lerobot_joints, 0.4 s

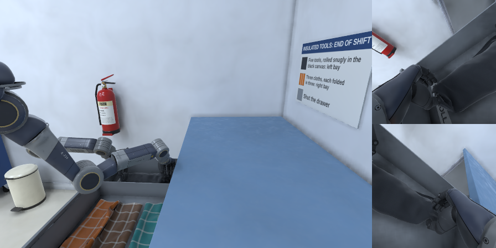R joints 11 35 0 52 27 -60 -50, 622 -225 723, 0 0 -100, 86 51 0, 36, tips 15 22 124, 21 72 125, 4 73 125, -13 73 122, -27 75 110. L joints -12 36 -52 62 -10 -85 91, 512 -25 728, 1 -2 -100, -86 -51 0, 36, tips 15 -21 125, 21 -72 126, 4 -73 126, -13 -73 122, -27 -75 109. Torso joints 567. Base. Camera -21 -868 1282, 76 58 -30, 60 -80 -4
{"right_j1.pos": 10.6, "right_j2.pos": 35.0, "right_j3.pos": 0.2, "right_j4.pos": 51.5, "right_j5.pos": 27.0, "right_j6.pos": -59.8, "right_j7.pos": -49.7, "right_grip.pos": 37, "right_thumb_x.pos": 14.9, "right_thumb_y.pos": 21.6, "right_thumb_z.pos": 123.9, "right_index_x.pos": 20.9, "right_index_y.pos": 72.4, "right_index_z.pos": 125.1, "right_middle_x.pos": 3.8, "right_middle_y.pos": 72.6, "right_middle_z.pos": 125.4, "right_ring_x.pos": -12.9, "right_ring_y.pos": 73.0, "right_ring_z.pos": 122.1, "right_little_x.pos": -27.1, "right_little_y.pos": 75.1, "right_little_z.pos": 109.6, "left_j1.pos": -12.2, "left_j2.pos": 35.7, "left_j3.pos": -52.4, "left_j4.pos": 62.3, "left_j5.pos": -9.7, "left_j6.pos": -84.7, "left_j7.pos": 91.0, "left_grip.pos": 37, "left_thumb_x.pos": 14.5, "left_thumb_y.pos": -21.4, "left_thumb_z.pos": 124.9, "left_index_x.pos": 21.2, "left_index_y.pos": -72.0, "left_index_z.pos": 125.7, "left_middle_x.pos": 4.4, "left_middle_y.pos": -72.5, "left_middle_z.pos": 125.8, "left_ring_x.pos": -12.9, "left_ring_y.pos": -72.9, "left_ring_z.pos": 121.8, "left_little_x.pos": -27.2, "left_little_y.pos": -74.8, "left_little_z.pos": 109.5, "t1.pos": 566.8, "forward.pos": 0.0, "left.pos": 0.0, "turn_left.pos": 0.0}

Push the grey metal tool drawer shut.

{"right_j1.pos": 10.7, "right_j2.pos": 35.5, "right_j3.pos": -0.1, "right_j4.pos": 56.0, "right_j5.pos": 25.9, "right_j6.pos": -64.2, "right_j7.pos": -47.1, "right_grip.pos": 42, "right_thumb_x.pos": 14.9, "right_thumb_y.pos": 19.6, "right_thumb_z.pos": 124.9, "right_index_x.pos": 20.9, "right_index_y.pos": 74.4, "right_index_z.pos": 126.1, "right_middle_x.pos": 3.8, "right_middle_y.pos": 74.6, "right_middle_z.pos": 125.4, "right_ring_x.pos": -12.9, "right_ring_y.pos": 74.4, "right_ring_z.pos": 122.1, "right_little_x.pos": -27.1, "right_little_y.pos": 77.1, "right_little_z.pos": 109.6, "left_j1.pos": -10.8, "left_j2.pos": 37.1, "left_j3.pos": -53.5, "left_j4.pos": 66.5, "left_j5.pos": -8.2, "left_j6.pos": -88.9, "left_j7.pos": 89.6, "left_grip.pos": 41, "left_thumb_x.pos": 14.5, "left_thumb_y.pos": -19.4, "left_thumb_z.pos": 124.9, "left_index_x.pos": 21.2, "left_index_y.pos": -73.2, "left_index_z.pos": 125.7, "left_middle_x.pos": 4.4, "left_middle_y.pos": -74.5, "left_middle_z.pos": 125.8, "left_ring_x.pos": -12.8, "left_ring_y.pos": -74.9, "left_ring_z.pos": 121.8, "left_little_x.pos": -27.2, "left_little_y.pos": -76.8, "left_little_z.pos": 109.5, "t1.pos": 567.0, "forward.pos": -0.1, "left.pos": -0.1, "turn_left.pos": 0.0}
